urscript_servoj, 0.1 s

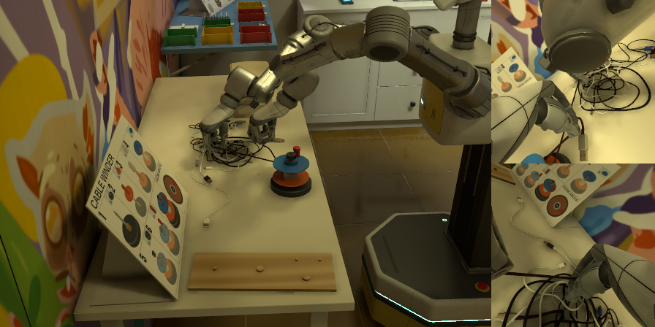R joints 101 20 -101 63 88 -40 42, 814 91 36, 0 0 -100, 87 49 0, 0, tips 19 47 122, 20 56 124, 7 48 68, -11 47 60. L joints 123 50 -124 98 -97 45 -97, 666 137 81, 2 -1 -100, -99 -10 -2, 0, tips 19 -49 123, 19 -61 124, 7 -49 68, -11 -46 60. Torso joints 480. Base. Camera 707 1554 838, 1 -86 -50, -100 1 -3
servoj([1.7584, 0.3491, -1.7653, 1.0965, 1.5441, -0.6937, 0.7317]) # right
rq_move(255) # right
set_thumb([0.019, 0.047, 0.122]) # right
set_index([0.020, 0.056, 0.124]) # right
set_middle([0.007, 0.048, 0.068]) # right
set_ring([-0.011, 0.047, 0.060]) # right
servoj([2.1434, 0.8736, -2.1685, 1.7033, -1.6931, 0.7768, -1.6999]) # left
rq_move(255) # left
set_thumb([0.019, -0.049, 0.123]) # left
set_index([0.019, -0.061, 0.124]) # left
set_middle([0.007, -0.049, 0.068]) # left
set_ring([-0.011, -0.046, 0.060]) # left
set_torso([0.480])
set_base([0.000, 0.000, 0.0000])

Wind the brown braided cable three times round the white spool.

set_thumb([0.023, 0.074, 0.107]) # right
set_index([0.025, 0.030, 0.105]) # right
servoj([2.2059, 0.8837, -2.1774, 1.8733, -1.7631, 0.8161, -1.5316]) # left
set_thumb([0.023, -0.076, 0.106]) # left
set_index([0.025, -0.036, 0.106]) # left
set_middle([0.007, -0.048, 0.068]) # left
set_ring([-0.011, -0.045, 0.061]) # left
